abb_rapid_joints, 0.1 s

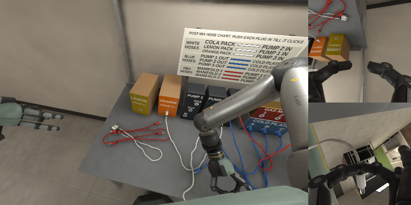R joints 95 36 -144 122 -71 31 -98, 149 -309 134, -83 -20 -53, 0 -94 35, 0, tips 0 -10 129, 23 78 145, 0 8 131, -23 77 145. L joints 91 99 -83 123 -55 10 -5, 492 387 331, 54 -39 -74, 58 82 -1, 26, tips 0 23 129, 23 -102 129, 0 -21 130, -23 -103 129. Torso joints 811. Base. Camera 132 -9 736, 66 -9 -74, -13 -99 0
T_ROB_R: MoveAbsJ [95.4,36.4,-144.2,122.0,-70.6,30.8,-97.5], vmax, fine, tool0;
T_ROB_R: g_MoveTo 0.0;
T_ROB_R: Set_thumb [0.0,-9.6,128.6];
T_ROB_R: Set_index [23.0,77.6,145.3];
T_ROB_R: Set_middle [0.0,7.5,131.0];
T_ROB_R: Set_ring [-23.0,77.3,145.2];
T_ROB_L: MoveAbsJ [91.4,98.7,-83.5,123.4,-54.9,10.5,-5.1], vmax, fine, tool0;
T_ROB_L: g_MoveTo 25.6;
T_ROB_L: Set_thumb [0.0,22.7,128.8];
T_ROB_L: Set_index [23.0,-102.2,129.3];
T_ROB_L: Set_middle [0.0,-20.6,130.3];
T_ROB_L: Set_ring [-23.0,-102.9,128.7];
Set_torso [810.9];
Set_base [0.0,0.0,0.0];

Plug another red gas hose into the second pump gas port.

T_ROB_R: MoveAbsJ [92.8,37.8,-146.1,121.1,-71.1,22.0,-104.1], vmax, fine, tool0;
T_ROB_R: g_MoveTo 0.4;
T_ROB_R: Set_thumb [0.0,9.9,112.5];
T_ROB_R: Set_middle [0.0,-23.0,103.2];
T_ROB_L: MoveAbsJ [90.8,98.8,-83.4,123.5,-54.4,10.3,-5.3], vmax, fine, tool0;
T_ROB_L: g_MoveTo 25.9;
T_ROB_L: Set_thumb [0.0,22.7,129.2];
T_ROB_L: Set_index [23.0,-101.9,129.7];
T_ROB_L: Set_middle [0.0,-20.5,130.3];
T_ROB_L: Set_ring [-23.0,-102.2,129.0];
Set_torso [813.3];
Set_base [0.0,0.1,0.0];
